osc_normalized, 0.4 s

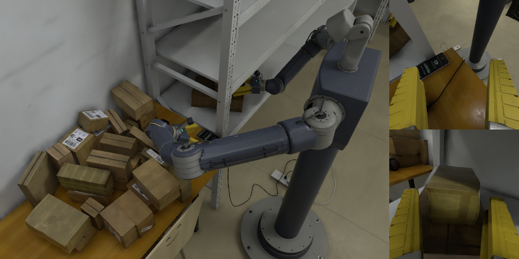R 543 -314 75, 95 29 -9, 29 -96 0, 110. L 491 192 170, -55 -61 -57, -75 66 1, 110. Camera 44 1141 1445, 30 -58 -76, -89 -45 0

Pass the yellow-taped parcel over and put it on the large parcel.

[-0.314, -0.097, 0.024, 0.000, 0.000, 0.000, -0.99, 0.000, 0.000, 0.000, 0.000, 0.000, 0.000, -1.00]
